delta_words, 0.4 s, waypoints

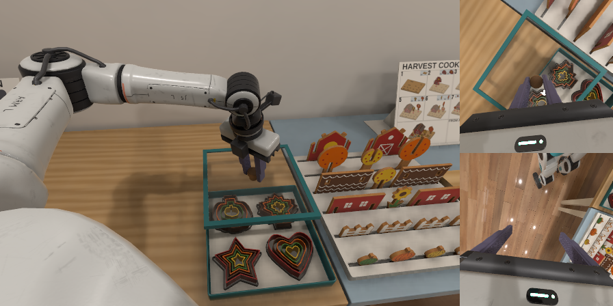R 431 204 -147, 0 100 0, -27 0 96, 128. L 64 432 431, 16 97 20, 77 0 -63, 33. Base. Head 40 40. Camera 527, 0 64 77, 100 0 0

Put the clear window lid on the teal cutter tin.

R away 1 ccw 1 L right 10 down 2 near 110 tipnear 1 cw 2 close 8 E500500
